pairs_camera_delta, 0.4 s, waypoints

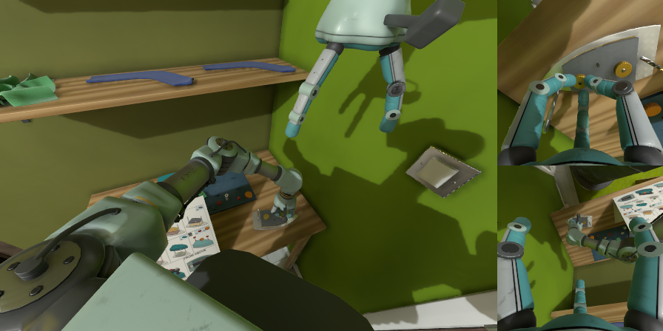R 130 -86 267, 0 72 70, -91 -29 30, 142, tips 0 -82 147, 71 41 147, -71 41 147. L 153 220 764, 0 72 70, -95 23 -23, 17, tips 0 15 146, 14 -8 147, -19 -4 146. Base. Camera 745, 0 -72 -70

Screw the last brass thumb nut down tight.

R: position x=+0 y=+0 z=+1 | L: position x=+1 y=+4 z=+4 rotation rx=-0.1 ry=-9.4 rz=-9.2 grip=-3 thumb thumb_x=+0 thumb_y=+0 thumb_z=+0 index index_x=+0 index_y=+0 index_z=-1 middle middle_x=+6 middle_y=-3 middle_z=+0 | base forward=+0 left=+0 turn_left=+0.0
